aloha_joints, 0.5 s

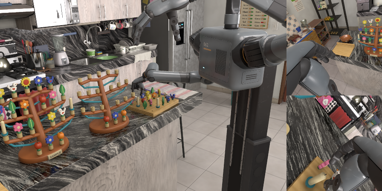R joints -32 20 31 112 7 -57 30, 269 -650 131, -2 -16 -99, 61 -78 11, 19, tips 16 22 124, 26 71 125, 6 44 75, -13 40 67. L joints 78 100 -40 106 119 -74 27, 530 278 641, -2 -34 -94, -96 26 -7, 96, tips 17 13 122, 29 -106 123, 6 -107 125, -18 -107 121. Torso joints 885. Base. Camera 836 969 743, -33 -88 -35, -93 36 -3
[1.366, 1.743, -0.696, 1.850, 2.081, -1.283, 0.471, 1.00, 0.017, 0.013, 0.122, 0.029, -0.106, 0.123, 0.006, -0.107, 0.125, -0.018, -0.107, 0.121, -0.558, 0.351, 0.540, 1.953, 0.130, -0.993, 0.519, 0.20, 0.016, 0.022, 0.124, 0.026, 0.071, 0.125, 0.006, 0.044, 0.075, -0.013, 0.040, 0.067, 0.885, 0.000, 0.000, 0.000]

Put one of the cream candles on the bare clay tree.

[1.366, 1.742, -0.696, 1.850, 2.081, -1.283, 0.471, 1.00, 0.017, 0.013, 0.122, 0.029, -0.106, 0.123, 0.006, -0.107, 0.125, -0.018, -0.107, 0.121, -0.531, 0.323, 0.514, 1.870, 0.084, -0.919, 0.523, 0.08, 0.017, 0.030, 0.124, 0.024, 0.061, 0.125, 0.006, 0.044, 0.074, -0.013, 0.040, 0.067, 0.885, 0.000, 0.000, 0.000]
